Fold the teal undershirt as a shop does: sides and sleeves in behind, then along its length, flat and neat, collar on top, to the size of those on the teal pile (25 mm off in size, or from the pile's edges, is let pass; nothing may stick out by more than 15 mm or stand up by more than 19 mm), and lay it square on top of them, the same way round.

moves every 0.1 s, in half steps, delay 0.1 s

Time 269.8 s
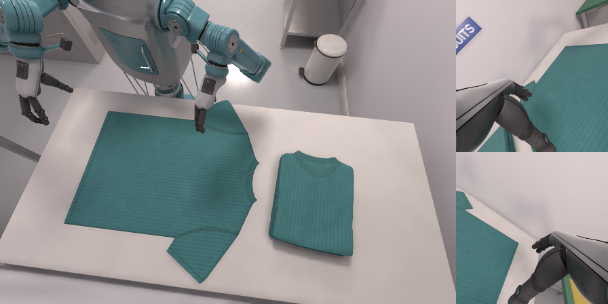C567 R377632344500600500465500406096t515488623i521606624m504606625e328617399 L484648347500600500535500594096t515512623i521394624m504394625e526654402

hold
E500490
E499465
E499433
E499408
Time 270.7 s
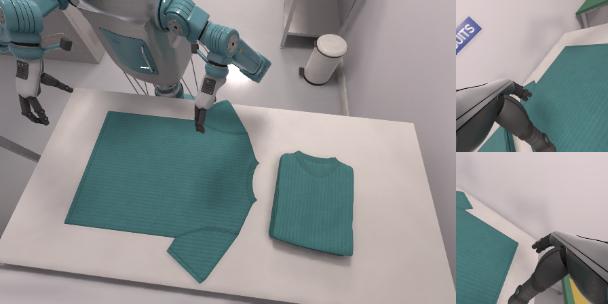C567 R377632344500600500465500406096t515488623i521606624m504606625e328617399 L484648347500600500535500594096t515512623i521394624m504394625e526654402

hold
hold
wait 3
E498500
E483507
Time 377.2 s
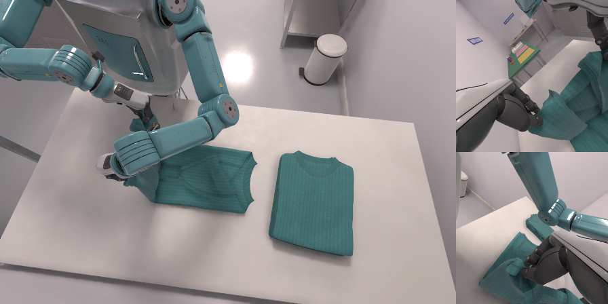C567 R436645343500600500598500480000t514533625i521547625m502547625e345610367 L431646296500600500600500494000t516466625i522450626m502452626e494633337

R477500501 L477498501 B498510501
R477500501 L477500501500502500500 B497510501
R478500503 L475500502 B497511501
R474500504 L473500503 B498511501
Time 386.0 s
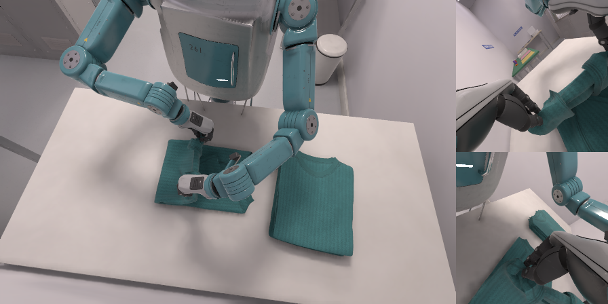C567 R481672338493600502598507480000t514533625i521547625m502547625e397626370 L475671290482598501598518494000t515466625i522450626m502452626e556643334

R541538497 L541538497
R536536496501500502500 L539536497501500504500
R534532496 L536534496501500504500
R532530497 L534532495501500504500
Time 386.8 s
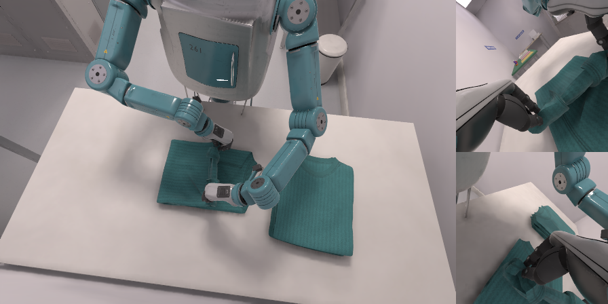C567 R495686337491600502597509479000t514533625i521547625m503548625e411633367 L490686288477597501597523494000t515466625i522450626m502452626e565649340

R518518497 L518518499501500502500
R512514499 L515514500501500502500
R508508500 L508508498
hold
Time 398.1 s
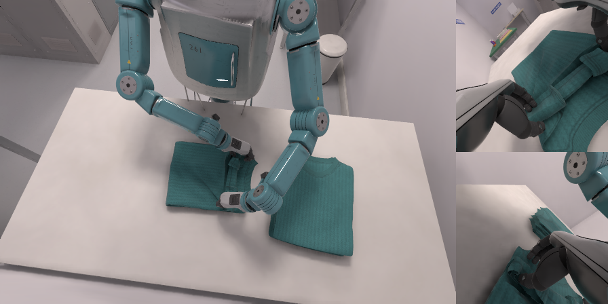C567 R514705334506600499597494478033t515523624i521571625m504571625e425645371 L506704286507600499599493492033t515477624i521429625m504430625e564647339

hold
hold
hold
R504498499499500498500 L502498501499500498500
R506498500499500496500 L506498500500500494500
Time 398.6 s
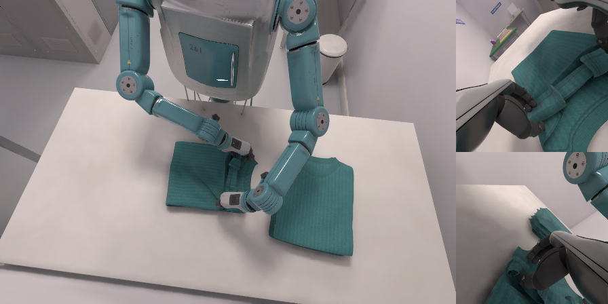C567 R514705334507600498597493478033t515523624i521571625m504571625e424645371 L506704286507600499599493492033t515477624i521429625m504430625e565647339

R510498499498500494500 L510498499500500492500
R512500499498500492500 L512498497500500492500
R514500498499500490500 L516500498499500490500
R516500499499500488500 L518500499499500490500
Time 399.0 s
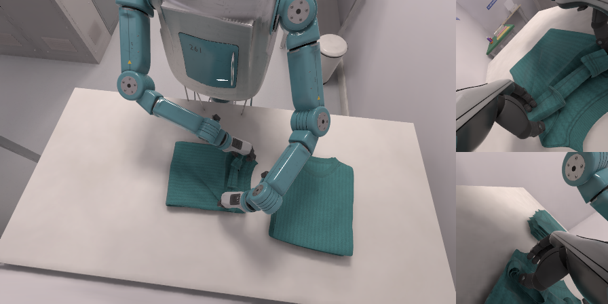C567 R516704334512599497597488478033t515523624i521571625m504571625e425647372 L508703286512599499599488492033t515477624i521429625m504430625e565646339

R520498498 L520498498500500492500
R520500498499500496500 L520498496
R522500498 L520500496
R522500498 L522502498
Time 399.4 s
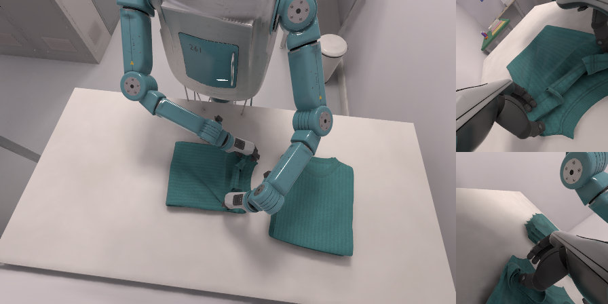C567 R521704333517599496596483478033t515523624i521571625m504571625e428648372 L512703285517599499598483492033t515477624i521429625m504430625e567645339

R522500498 L522500498
R520500498 L520500498
R518500499 L516500499
R514500498 L516500499
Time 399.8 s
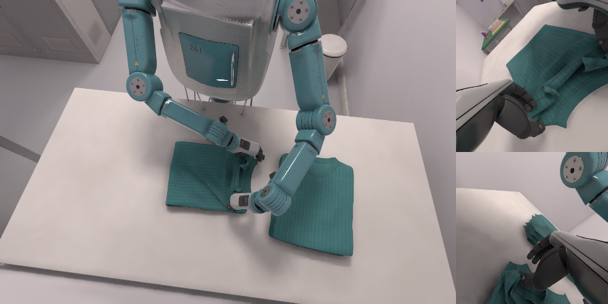C567 R525704333517598496596483478033t515523624i521571625m504571625e433647372 L517703285517599499598483492033t515477624i521429625m504430625e569645339

R512500499 L514500498
R510500497 L510502499
hold
hold
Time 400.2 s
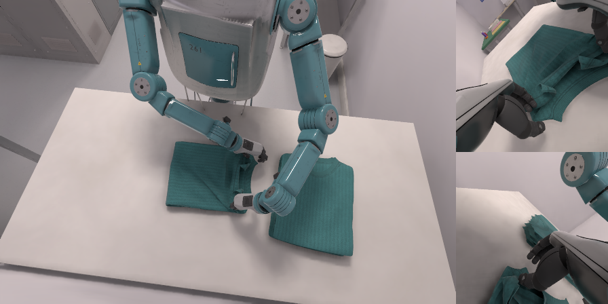C567 R528704333517598496596483478033t515523624i521571625m504571625e435647372 L519703285517599499598483492033t515477624i521429625m504430625e571645340

hold
hold
R504492501499500502500 L506492498501500502500
R510482499500500506500 L510486499499500504500
R512474499502500508500 L512478499500500506500
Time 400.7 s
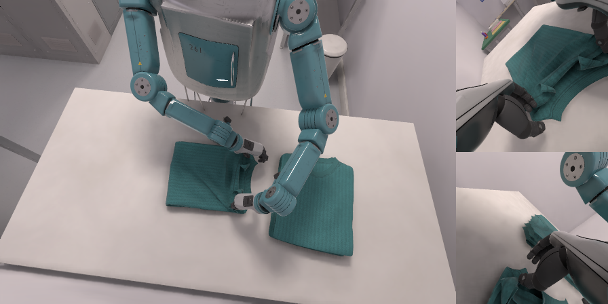C567 R528703332516599496596484478033t515523624i521571625m504571625e436646371 L520702284516599499598484492033t515477624i521429625m504430625e572645340

R510470499503500510500 L513476501501500510500
R503464503503500510500 L508472500501500510500
R495464505503500510500 L500470500501500510500
R482464509503500510500 L492468502501500510500
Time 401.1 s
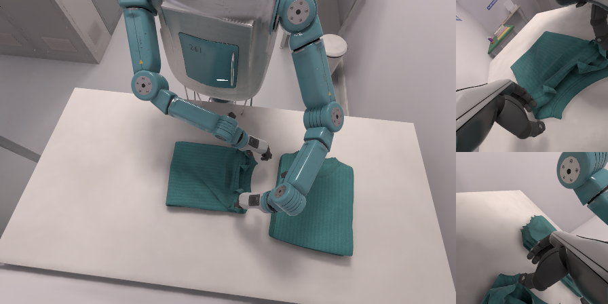C567 R529696333509600498597491478033t515523624i521571625m504571625e437641368 L522697284510600499599490492033t515477624i521429625m504430625e575644341

R473466514503500510500e472476483 L485468504501500510500
R466470518500500508500 L477472507502500508500e505492496
R464474519502500508500 L474474505502500508500e501494496
R465480516 L476478505500500506500
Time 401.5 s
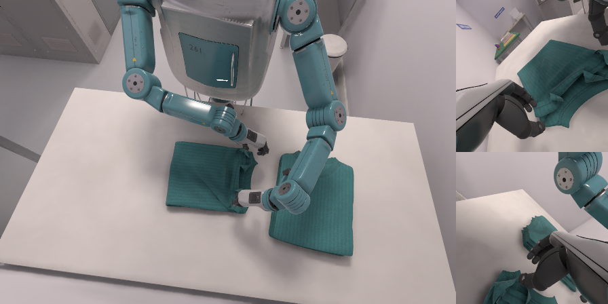C567 R523689336503600499597497478033t515523624i521571625m504571625e430637365 L518691285503600500600497492033t515477624i521429625m504430625e576643340

R470486513501498504500 L481486505499500504500
R481494507 L487494504
R495498504501500502500
R500500500
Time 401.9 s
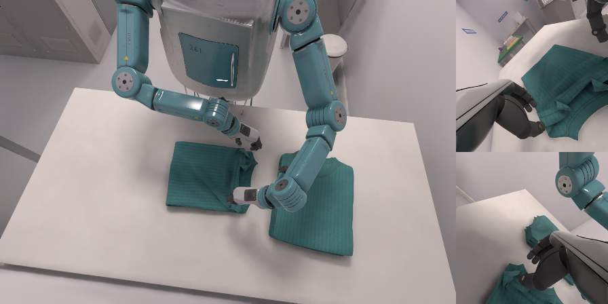C567 R518687339500600499598500478033t515523624i521571625m504571625e426637365 L514688286500600500600500492033t515477624i521429625m504430625e575643340

hold
Rt500498500i500502500m500503500 Lt500503500i500497500m500497500
R498504501t500492500i500508500m500508500 L496504499t500509500i500491500m500491500
R498510501500498500500t500487500i500513500m500513500 L493508498t500514500i500486500m500486500
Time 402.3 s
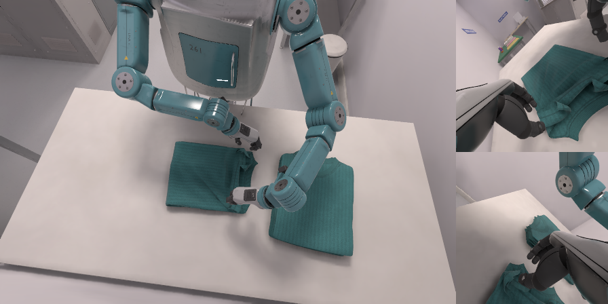C567 R518687339500600500598500478035t515522624i521572625m504572625e426637365 L514688286500600500600500492036t515478624i521428625m504428625e575643340

R496516501t500486500i500514500m500514500 L488512495t500514500i500487500m500487500
R496518501500498500500m500509500 L486516496
R496522501500496500500 L484518496500502500500m500496500
R496524501 L484522496
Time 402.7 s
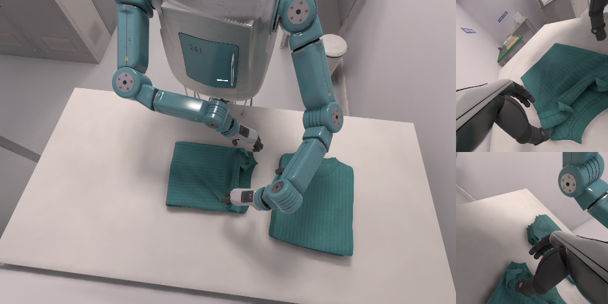C567 R517690339500600500598500480064t515508625i521587625m504587625e426638366 L512691285500600500600500492064t515493624i521413625m504414625e572644339

R496528501500496500500 L486524494
R496530501500496500500 L488528495
R496530501 L491528496500502500500
R498530501500498500500 L493530498
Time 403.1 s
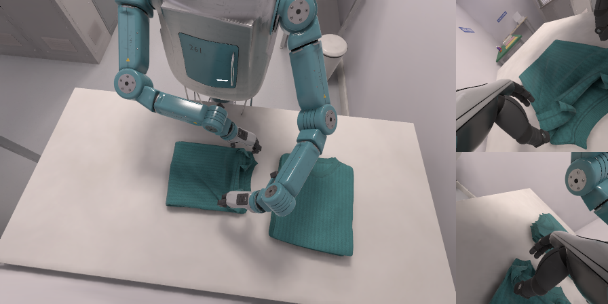C567 R516695339500600500598500482065t515507624i521587625m504587625e426640367 L509696285500600500600500491066t515494624i521413625m504413625e569645339

R498530501 L495528497
R500530500 L498528499
R500528500 L498526499
R500524500 L499524498
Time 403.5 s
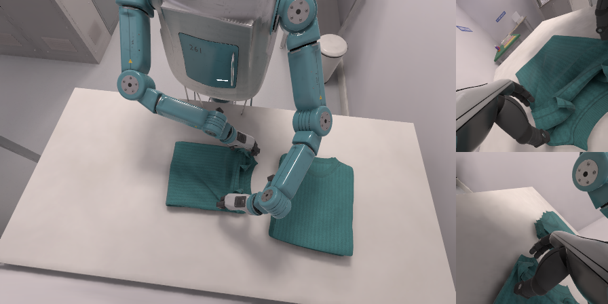C567 R516703339500600500599500483065t515507624i521587625m504587625e427644369 L508703284500600500599500490066t515494624i521413625m504413625e565647339

R498520501 L499520498
R500516500 L500516500
R500508500
R500502500 L500504500
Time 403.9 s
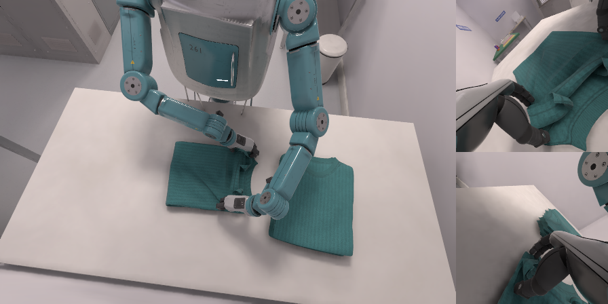C567 R516707339500600500599500483065t515507624i521587625m504587625e428645370 L508706284500600500600500490066t515494624i521413625m504413625e564647339

hold
hold
R502500499t500503500i500497500m500497500 L502500499t500496500i500503500m500503500
R504500499t500509500i500491500m500492500 L504500499t500491500i500509500m500508500
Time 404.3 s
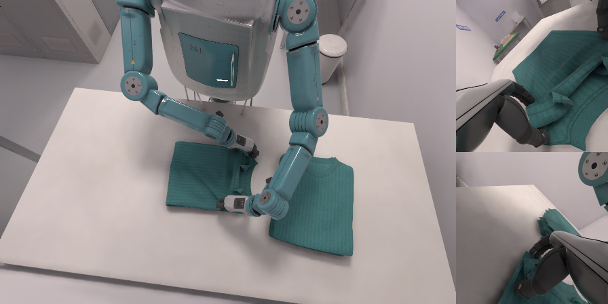C567 R516707339500600500599500483065t515507624i521587625m504587625e428645370 L508707284500600500600500490065t515493624i521413625m504413625e564647339

R506500498t500512500i500488500m500488500 L506500500t500487500i500512500m500512500
R506500500t500511500i500488500m500488500 L506500500t500488500i500512500m500512500
R506500500t500503500i500497500m500499500 L506500500t500498500i500502500m500501500
R506500498t501515497i500490498m500496498 L506500498t501488498i500508499m500504499
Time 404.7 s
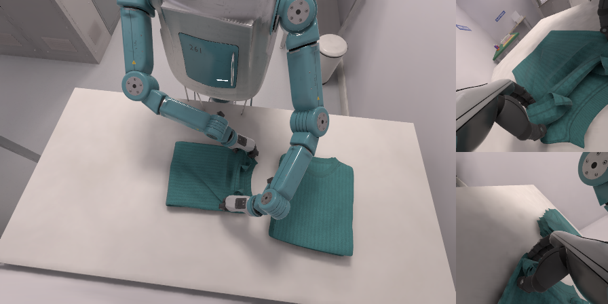C567 R517707339500600500599500483041t515518625i521574625m504575625e429645370 L509707284500600500600500490041t515481624i521426625m504425625e565647339

R506500498t502526493i500483496m500491497 L506500498t502477495i500515497m500508498
R504500501t502528492i500482496m500489498 L506500498t502472492i500519495m500511497
R504500501t501517495m500491499 L506500500t501481494i500513497m500510498
R504500499t500503500i500497500m500495500 L506500500t500495499i500505499
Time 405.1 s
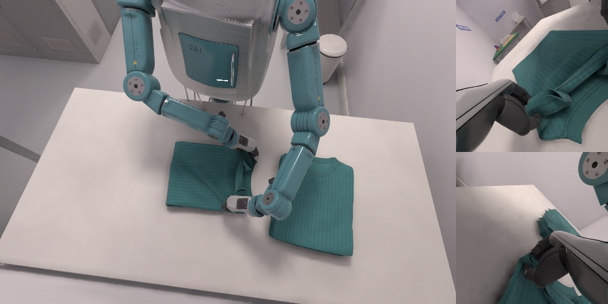C567 R518707339500600500599500483005t517542619i521559622m504566623e430645370 L510707284500600500600500490008t517459619i521440622m504433623e565647339

R506500498t500496503i500500501m500498501 L506500500t500504502i500500501m500502501
Rt499494503i500501501 L506500498t499505502i500500501
R504500501t499494503i500501501m500499501 L504500499t499505502i500499501
Rt499494502i500501501 Lt499505502i500499501m500501501
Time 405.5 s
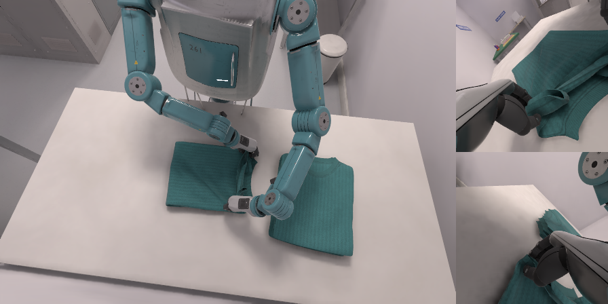C567 R519707339500600500599500483009t516538622i521560623m504563624e431645370 L511707283500600500600500490011t516463622i521439624m504436624e566647339

R500500500t500495502 Lt500504502i500499501
Rt500496501i500501501m500500501 Lt500504502i500499501
Rt500497501
hold
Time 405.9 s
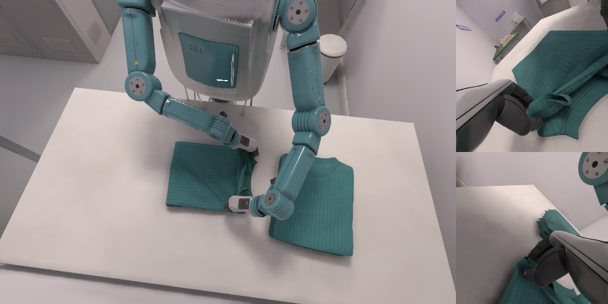C567 R519707339500600500599500483013t515533623i521561625m504562625e431645370 L511707283500600500600500490016t515468624i521438625m504436625e566647339

hold
Lm500501500
Rt500499500
hold
Rt500501500i500499500m500499500 Lt500498499i500502500m500501500
Rt501510497i500493498m500496498 L502500499t501489497i500507498m500504499
Rt502520493i499487495m500493497 Lt502479493i499513496m500507498
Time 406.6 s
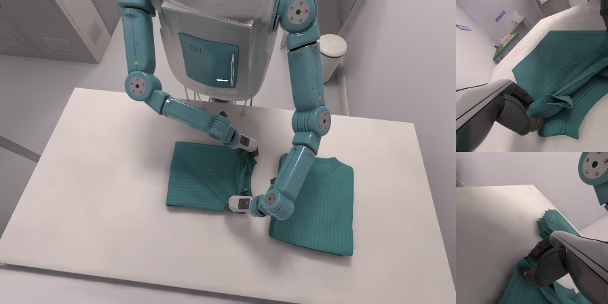C567 R519707339500600500599500483011t516534623i521559624m504561625e431645370 L511707283500600500600500490012t516466623i521440625m504438625e566647339

Rt503525489i499484493m500491496 Lt503474489i499517493m500509496
R502500499t502520492i499488495 Lm501508497
Ri500487495 L502498499i499515494
Rt502520491m501495499
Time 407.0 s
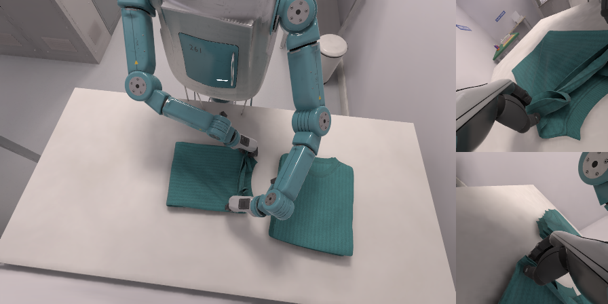C567 R519707339500600500599500483001t516540622i520556623m504556622e431645370 L511707283500600500600500490002t516459621i521443624m504442624e566647339

R502500499t502521491i499485494m501494499 L502498499t503480491i499516493m500507497
R504500499t502521490i498484494 Li500517493m500508497
Rt502522490m500493497 L502500501t503479491
R502498501i500483493m500493497 L504500501
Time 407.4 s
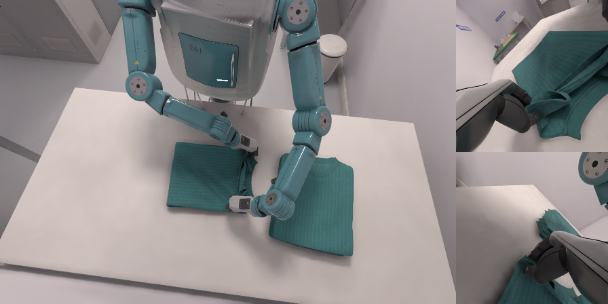C567 R520706338500600500599500483000t516540622i520556624m504555623e432645370 L512706283500600500600500490002t516459622i522443624m504442624e566647340

Rt503523490i500483493 Li498517493m500508497
Rt503524489 Lt502478490m500509497
Rm500493497 Li497518493m500509496
Ri498482492
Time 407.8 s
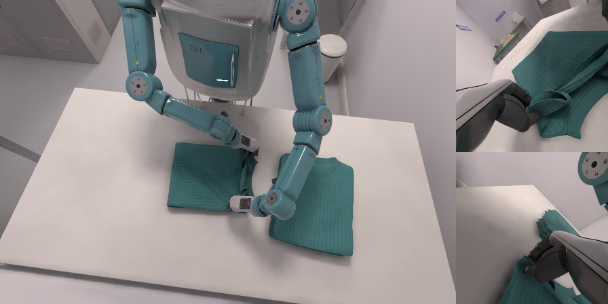C567 R520706339500600500599500483000t516540623i521556625m504554624e432645370 L512706283500600500600500490001t516459622i522443625m504443625e567647340

L500498500i499519492m500509496
Rm501493497 Lt504477489
Lm501509496
hold
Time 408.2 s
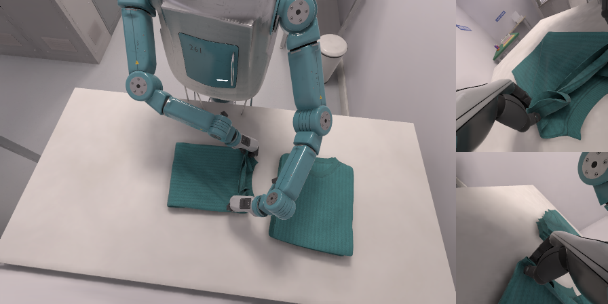C567 R520706339500600500599500483000t514540623i516555624m504554624e432645370 L512706283500600500600500490001t516459622i521443625m504443625e567647340

Rt504525489
R500498500 L498498501
R496492499 L496494499
R492486500i503481492 L492486500
R488480501 L487478499
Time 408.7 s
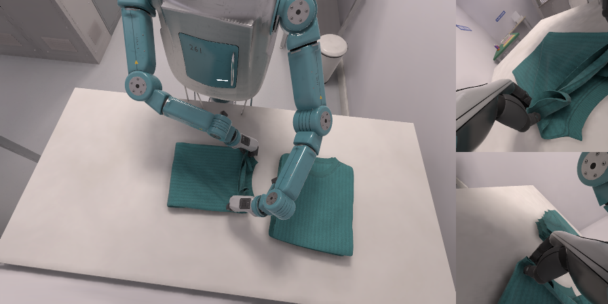C567 R519705339500600500599500483000t515540623i518556625m504554624e431644370 L511705283500600500600500490001t516459622i521443625m504443625e567647339

R486474502t504525488m501492496 L485474500
R484472501 L484472501
R484472501t502526488e479482491 L482472501
R484472502 L482472501
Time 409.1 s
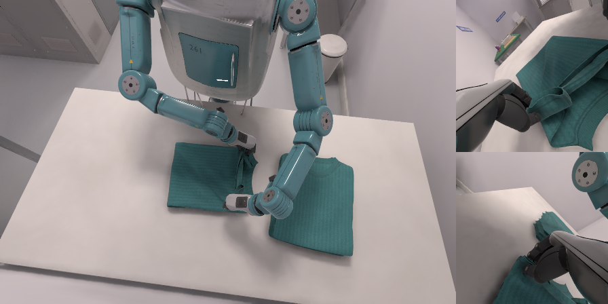C567 R516699339500600499599500483000t517540623i522555625m505554624e426642368 L508699284500600500600500490001t516459622i521443625m504443625e566645338

R486476502 L484474501
R490480501 L488480501
R492486500 L492486500
hold
